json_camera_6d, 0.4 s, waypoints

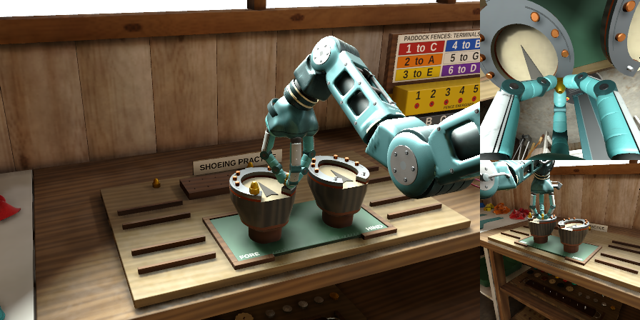R 95 35 931, 0 93 37, 91 16 -39, 11, tips 0 -13 151, 12 7 151, -12 7 151. Base. Camera 1417, 0 -92 -38
{"arm": {"position": [0.095, 0.035, 0.931], "rotation": [0.417, -0.339, 0.843, 0.909, 0.158, -0.386], "gripper": 0.011, "thumb": [0.000, -0.013, 0.151], "index": [0.012, 0.007, 0.151], "middle": [-0.012, 0.007, 0.151]}, "base": [0.000, 0.000, 0.000]}

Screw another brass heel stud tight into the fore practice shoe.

{"arm": {"position": [0.093, 0.032, 0.931], "rotation": [0.763, -0.242, 0.600, 0.647, 0.292, -0.705], "gripper": 0.000, "thumb": [0.000, 0.006, 0.139], "index": [-0.011, -0.008, 0.134], "middle": [0.011, -0.009, 0.134]}, "base": [0.000, 0.000, -0.001]}
